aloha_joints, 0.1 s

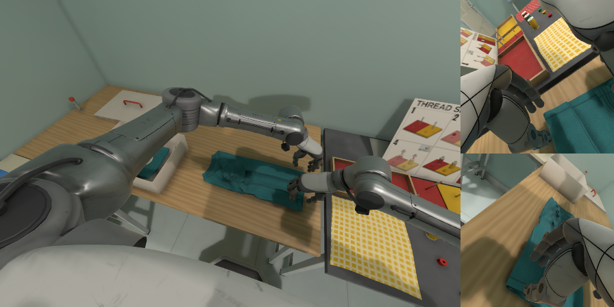R joints 36 61 -59 131 72 -53 -20, 446 -142 65, 0 1 -100, 2 100 1, 37, tips 14 24 134, 25 78 136, 7 77 136, -11 78 131. L joints 71 22 -80 89 81 -44 -13, 590 -139 69, 0 0 -100, 0 100 0, 37, tips 14 -24 134, 25 -77 136, 7 -77 135, -11 -78 131. Torso joints 743. Base. Head 18 52. Camera 128 21 655, 58 19 -79, 31 -95 0
[1.235, 0.388, -1.402, 1.547, 1.412, -0.760, -0.228, 0.35, 0.014, -0.024, 0.134, 0.025, -0.077, 0.136, 0.007, -0.077, 0.135, -0.011, -0.078, 0.131, 0.634, 1.056, -1.026, 2.285, 1.261, -0.926, -0.353, 0.36, 0.014, 0.024, 0.134, 0.025, 0.078, 0.136, 0.007, 0.077, 0.136, -0.011, 0.078, 0.131, 0.743, 0.000, 0.000, 0.000, 0.313, 0.906]

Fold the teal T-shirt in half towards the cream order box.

[1.235, 0.365, -1.404, 1.525, 1.406, -0.758, -0.228, 0.36, 0.014, -0.024, 0.134, 0.024, -0.077, 0.136, 0.007, -0.077, 0.135, -0.011, -0.078, 0.131, 0.636, 1.056, -1.030, 2.281, 1.274, -0.925, -0.375, 0.36, 0.014, 0.024, 0.134, 0.025, 0.078, 0.136, 0.007, 0.077, 0.135, -0.011, 0.079, 0.131, 0.743, 0.000, 0.000, 0.000, 0.313, 0.906]
